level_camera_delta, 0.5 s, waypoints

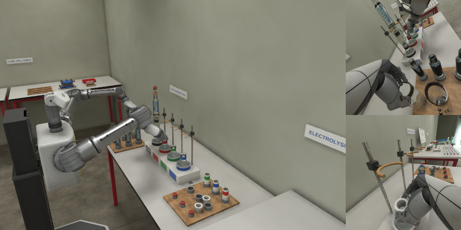R -73 762 1621, 49 76 42, 65 0 -76, 21, tips 14 23 134, 16 72 135, 7 48 68, -11 47 60. L -335 749 1943, 0 100 0, -89 0 45, 37, tips 14 -23 134, 26 -75 136, 7 -76 136, -11 -47 60. Base. Camera 924, -1 35 94, 100 2 0

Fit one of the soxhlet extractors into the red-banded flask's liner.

R500492500499500500504t500498500i500502500m500500500r500500500 L501438495500500500485t503476494i498512497m499513496r500501500 B500500500
